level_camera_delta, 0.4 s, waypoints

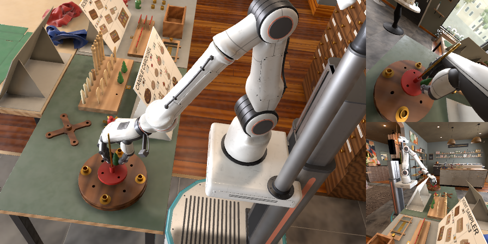R -156 963 684, -8 100 -1, -96 -7 26, 18, tips 22 48 176, 33 86 178, 9 89 177, -14 58 89, -30 54 77. Base. Camera 1059, 6 74 67, 100 -9 0

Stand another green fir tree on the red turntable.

R499478501500500500513t500493500i500507500m500506500r500500503l500500502 B500500500
